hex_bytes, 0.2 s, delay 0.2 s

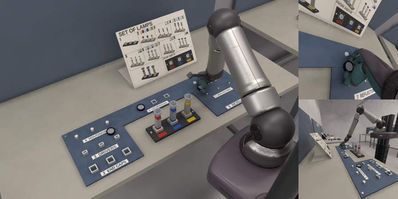R 238 966 1050, 0 100 1, -7 -1 100, 22, tips 17 21 106, 17 72 107, 6 44 67, -10 40 59, -21 39 54. Camera 962, -2 70 71, 100 3 0

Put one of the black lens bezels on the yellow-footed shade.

876740655800800800EC48008008008008008008078007EC8008008007FB80D7FD
